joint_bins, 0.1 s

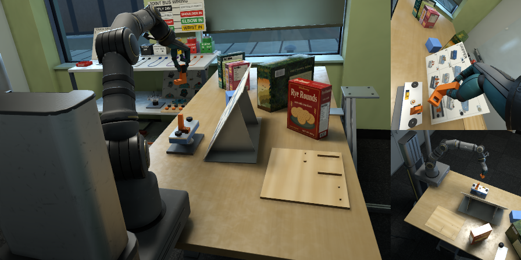R joints -23 27 -16 62 -23 70 57, 591 35 320, 0 0 -100, 72 -69 0, 5, tips 13 27 104, 14 51 105, 5 38 53. Torso joints 469. Base. Camera -480 -366 586, 86 30 -41, 29 -95 -9

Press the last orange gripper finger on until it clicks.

122 136 129 125 126 128 138 0 128 128 128 128 128 128 128 128 128 128 128 128 128
